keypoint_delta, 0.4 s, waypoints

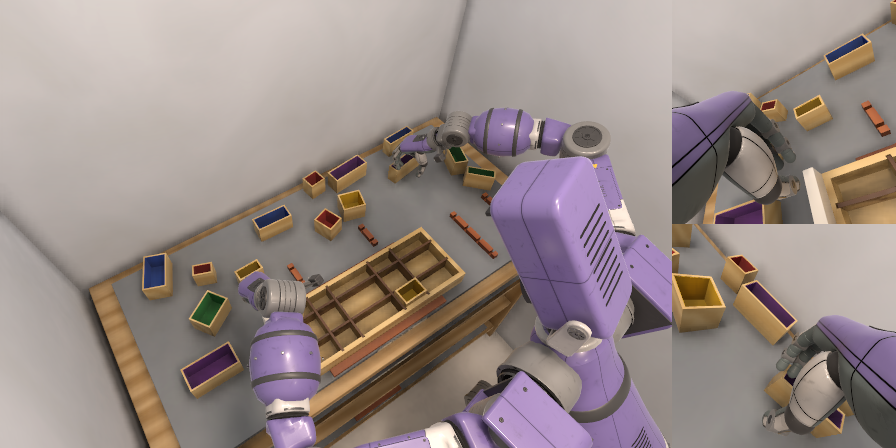R 216 983 905, 1 100 -1, -83 1 56, 47, tips 15 16 124, 24 78 125, 6 78 125, -10 40 66. L -154 919 441, 1 100 0, 69 -1 -72, 14, tips 14 -28 124, 21 -56 125, 4 -57 126, -10 -40 66. Base. Camera 1104, 0 81 58, 100 0 0

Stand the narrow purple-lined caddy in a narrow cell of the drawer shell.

R505514583486500493514499511t500500500i500500500m500500500r500500501 L500500500503500497497500504t500500501i500500500m500500499r500501500 B500500500
